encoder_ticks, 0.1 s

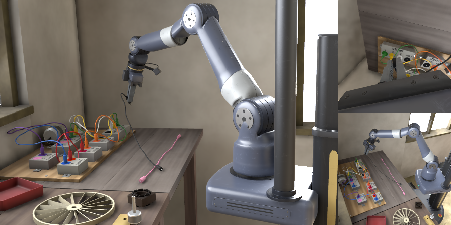R joints 20 43 57 3 61 -67, 649 -207 173, 33 -7 -94, -66 69 -28, 11. Torso joints 428. Base. Camera -314 1203 458, 48 -86 -20, -88 -48 -4
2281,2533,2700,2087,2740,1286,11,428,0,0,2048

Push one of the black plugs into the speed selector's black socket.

2272,2543,2700,2153,2707,1347,0,428,0,0,2048
